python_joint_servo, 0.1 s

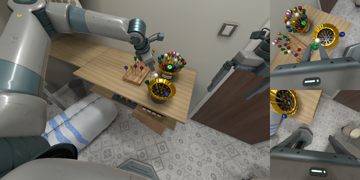R joints 123 53 -108 118 111 -88 62, 504 -281 326, 0 0 -100, 0 -100 0, 128. L joints 111 34 -105 115 78 -60 24, 647 64 287, 45 -27 -85, -82 -50 -27, 30. Torso joints 772. Base. Camera 131 21 645, 64 19 -75, 28 -96 0
right.servo_j([2.148, 0.928, -1.889, 2.066, 1.935, -1.544, 1.079])
right.gripper.move(0.128)
left.servo_j([1.930, 0.590, -1.836, 2.000, 1.365, -1.044, 0.418])
left.gripper.move(0.030)
torso.move(0.772)
base.move(0.000, 0.000, 0.000)

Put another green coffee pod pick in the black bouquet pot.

left.servo_j([1.938, 0.607, -1.825, 2.167, 1.293, -1.031, 0.377])
